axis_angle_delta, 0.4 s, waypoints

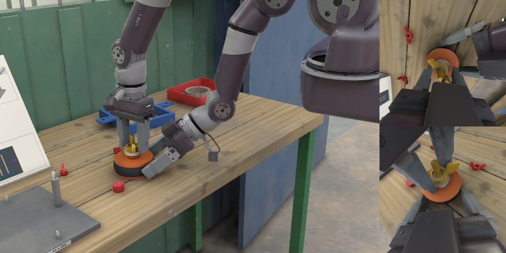R 501 116 821, 65 44 -63, 56 -83 0, 88. L 529 136 871, 2 0 -100, -100 7 -2, 48. Base. Camera -71 905 1312, 46 -80 -38, -87 -50 -1

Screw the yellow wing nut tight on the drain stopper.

right position: 0.1 0.2 0.0; rotation: -0.21 0.76 0.61 1.2; gripper: 7.9
left position: -0.1 0.2 2.0; rotation: -0.02 0.63 0.78 0.4; gripper: 4.8
base: 0.0 0.0 0.0
